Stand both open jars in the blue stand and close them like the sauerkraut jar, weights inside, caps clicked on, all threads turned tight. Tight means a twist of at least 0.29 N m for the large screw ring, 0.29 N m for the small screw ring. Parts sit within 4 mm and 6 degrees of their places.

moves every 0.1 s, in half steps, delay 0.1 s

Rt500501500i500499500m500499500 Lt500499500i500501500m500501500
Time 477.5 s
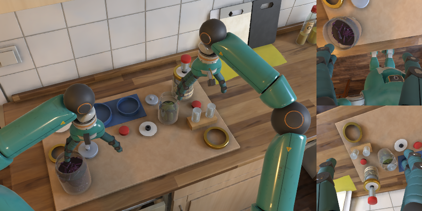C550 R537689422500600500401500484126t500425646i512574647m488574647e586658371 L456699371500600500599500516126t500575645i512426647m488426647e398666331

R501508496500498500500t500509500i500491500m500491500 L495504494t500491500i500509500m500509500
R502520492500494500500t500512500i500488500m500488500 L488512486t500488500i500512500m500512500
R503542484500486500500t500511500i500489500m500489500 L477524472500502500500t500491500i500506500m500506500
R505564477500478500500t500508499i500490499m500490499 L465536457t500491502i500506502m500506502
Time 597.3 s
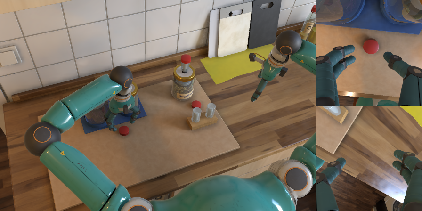C550 R598705444494599510547494588093t500444646i512554646m488555646e658681404 L471736424496600498591505541055t500537645i512464646m488465646e425680368

R547492504484500491500e503492490
R524496503
R506498500499500497500
hold
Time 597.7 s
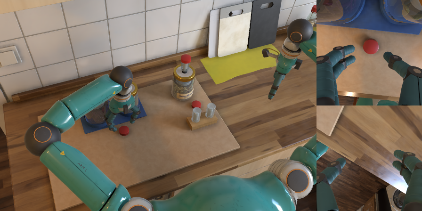C550 R607703444500600500546500589093t500444646i512554646m488555646e659680403 L471736424496600498591505541055t500537645i512464646m488465646e425680368

hold
hold
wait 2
R499500502
hold
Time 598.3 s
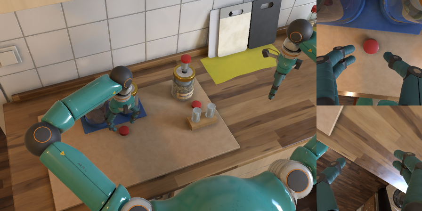C550 R607703444500600500547500589093t500444646i512554646m488555646e659680403 L471736424496600498591505541055t500537645i512464646m488465646e425680368

hold
hold
L502516501t500495500i500505500m500505500
L504530501
L504536501t500495500
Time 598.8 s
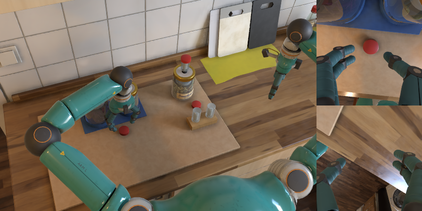C550 R607703444500600500547500589093t500444646i512554646m488555646e659680403 L471739424496600498591505541052t500535645i512466646m488466646e425681369

L504536501t500495500i500505500m500505500e502506507
L502532501t500495500i500505500m500505500
R500500500 L500524500t500495500i500505500
L500516500t500495500i500505500m500505500
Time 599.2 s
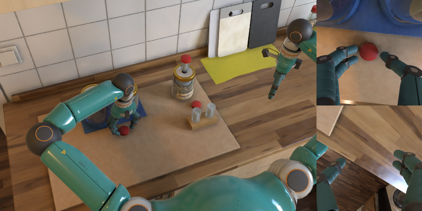C550 R607703444500600500547500589093t500444646i512554646m488555646e659680403 L472746424496600498591505541040t500529645i512472646m488472646e425683369

Lt500495500i500505500m500504500
Lt500495500i500505500m500504500
L496506499t500498500i500505500m500504500
Lt500501500i500499500m500505500
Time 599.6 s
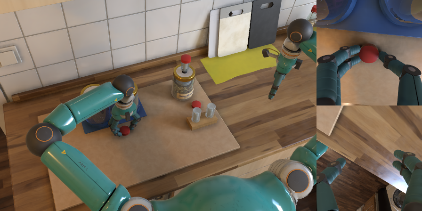C550 R607703444500600500547500588093t500444646i512554646m488555646e659680403 L472746425496600499591504541033t500526646i512476647m488476646e425683369

Lt500492498i500505499m500504499
Lt500478492i500515495m500514495
Lt500465484i500525490m500523491
Lt500464482i500527488m500526489
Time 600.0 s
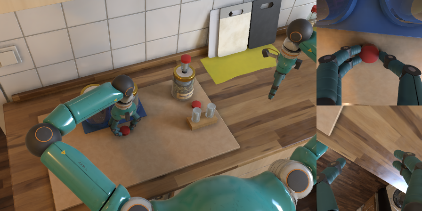C550 R607703444500600500547500589093t500444646i512554646m488555646e659680403 L472747425496600499591504541030t500524645i512478646m488478646e425683369

Li500528488
Lm500527488
Lm500527489
L498502499
L498492499
L503478499499498502500
L524462503499490502500
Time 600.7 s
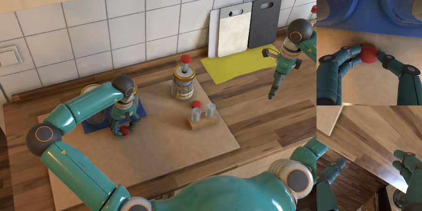C550 R607703444500600500547500589093t500444646i512554646m488555646e659680403 L472746424496600498591505541028t500523644i512478646m488478646e425682369

R500500500 L549454505500480500500
L573454509500474500500
L585458510500470500500e556466541
L593462513500470500500e564466543
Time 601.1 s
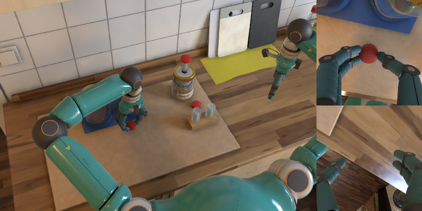C550 R607703444500600500547500589093t500444646i512554646m488555646e658680403 L484736426496600497584505555028t500523644i512478646m488478646e434676376

L594464513500470500500e566470542
L593466511500470500500e569472539
L595468511501470498500e573474536
L595472511501470498500e576478533
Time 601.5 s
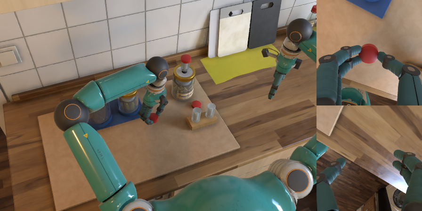C550 R607703444500600500547500589093t500444646i512554646m488555646e659680403 L504728428496600496569505572028t500523644i512478646m488478646e450670385

L595472511500468500500e581480530
L597474512500468500500e586480525
L597476512500470500500
L593482511500472500500
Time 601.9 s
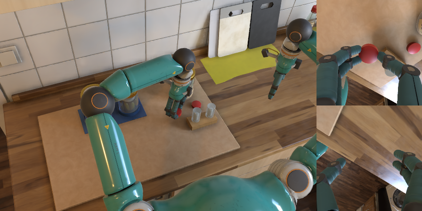C550 R607703444500600500547500589093t500444646i512554646m488555646e658680403 L528722431497600495547505588028t500523644i512478646m488478646e469666391

L587488511500474500500
L565498508500480500500
L540504506501486498500
L516504503
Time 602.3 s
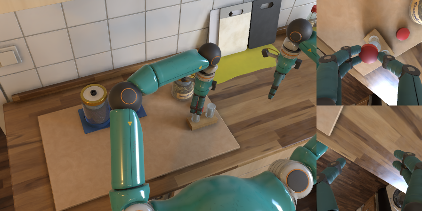C550 R607703444500600500547500589093t500444646i512554646m488555646e658680403 L543721433498600495533506594028t500523644i512478646m488478646e482666393

hold
hold
L500500500
L499502502
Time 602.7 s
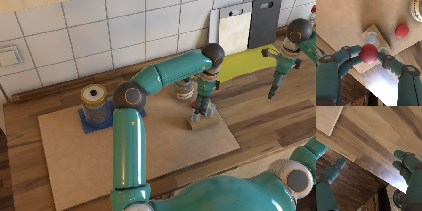C550 R607703444500600500547500589093t500444646i512554646m488555646e658680403 L543721433499600495533505594028t500523644i512478646m488478646e482666393

L489508507
L482516511
L484522512
L489524507
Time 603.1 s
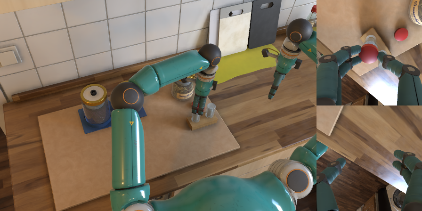C550 R607703444500600500547500589093t500444646i512554646m488555646e659680403 L541724435499600495533505594028t500523644i512478646m488478646e480668394

L494526505
L497524501
L500522500
L500524500
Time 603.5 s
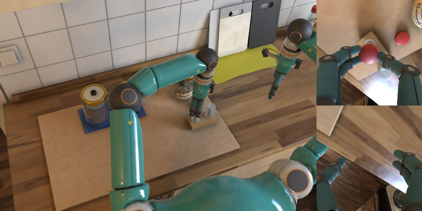C550 R607703444500600500547500589093t500444646i512554646m488555646e659680403 L540728435499600495533505594028t500523644i512478646m488478646e479669395

L500530500499500502500
L500536500
L498534499
L498534499
hold
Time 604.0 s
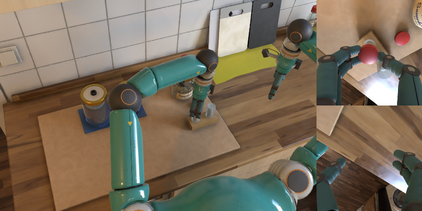C550 R607703444500600500547500589093t500444646i512554646m488555646e659680403 L540729435499600496533504594028t500522644i512477645m488478646e479670395

hold
L498524499
L498514499
L500504500
L500494500
L498486499
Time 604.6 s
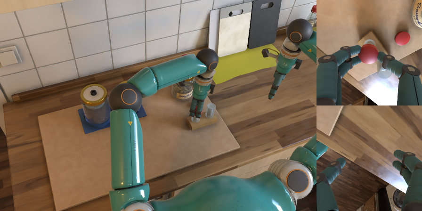C550 R607703444500600500547500588093t500444646i512554646m488555646e659680403 L540728435498600495533505594028t500522644i512477646m488478646e480670395

L501480498
L500484500
L500494500
hold
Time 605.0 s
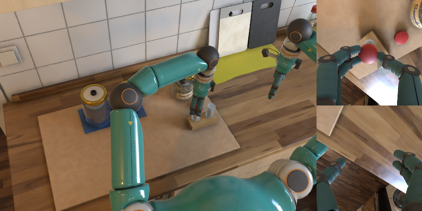C550 R607703444500600500547500589093t500444646i512554646m488555646e658680403 L540725435498600495533505594028t500522644i512477646m488478646e480668395

hold
L500486500e504488493
L496470501
L470458501
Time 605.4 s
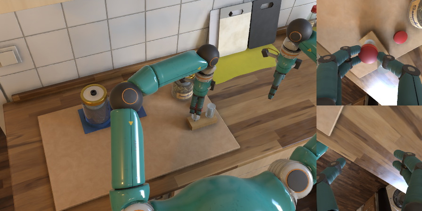C550 R607703444500600500547500589093t500444646i512554646m488555646e658680403 L539721435498600495533505594028t500522644i512477646m488478646e480666393

L441454502
L417452503
L405452503500498500500
L400456504
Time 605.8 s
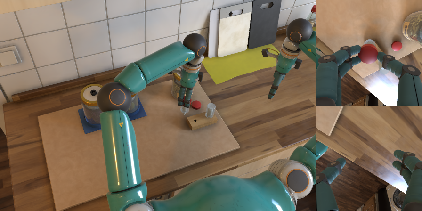C550 R607703444500600500547500589093t500444646i512554646m488555646e658680403 L523711436499600495532505595028t500522644i512477646m488478646e469663389

L400458504
L400460504
L400462504e451492470
L398462505e455494469
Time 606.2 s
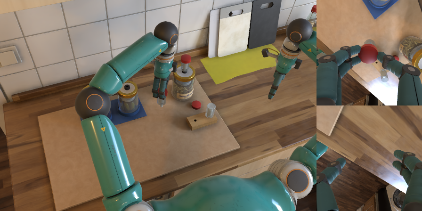C550 R607703444500600500547500589093t500444646i512554646m488555646e659680403 L501703437499600495532505595028t500522644i512477646m488478646e456662383

L400464504e460498473
L398466505
L398466505
L398470505
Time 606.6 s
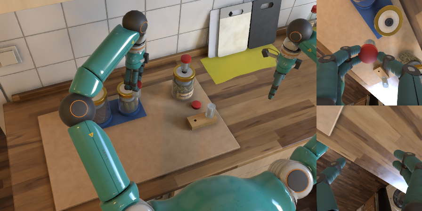C550 R607703444500600500547500589093t500444646i512554646m488555646e659680403 L476694438499600495532505595028t500522644i512477646m488478646e448662378

L398470505502498501500
L398474505
L403478503e492494487
L428490502e497492491
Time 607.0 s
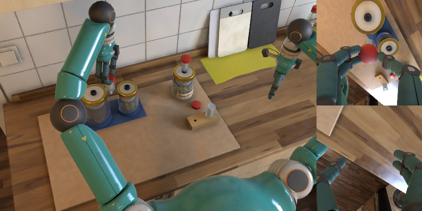C550 R607703444500600500547500589093t500444646i512554646m488555646e659680403 L454689439499600496531504595028t500522644i512477646m488478646e444663375

L453498502e495498494
L479504502e498500499
L493502502
hold
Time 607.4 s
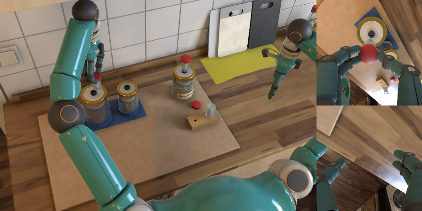C550 R607703444500600500547500589093t500444646i512554646m488555646e658680403 L450689439499600496531504595028t500522644i512477646m488478646e444662374

hold
hold
hold
L490502505498500499500
L480502510e513498511
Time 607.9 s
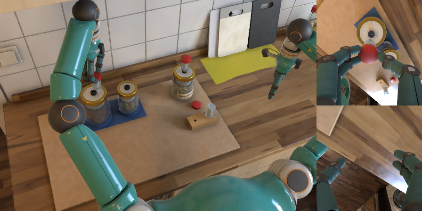C550 R607703444500600500547500589093t500444646i512554646m488555646e658680403 L449689440498600495531505595028t500522644i512477646m488478646e444663375

L475506513498500499500e513500512
L480508510e505504510
L488514505e497504503
L495516503
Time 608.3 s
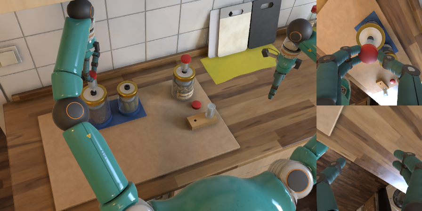C550 R607703444500600500547500589093t500444646i512554646m488555646e659680403 L445691442499600494531506595028t500522644i512477646m488478646e446663376

L500514500
L502514501
hold
L497510501
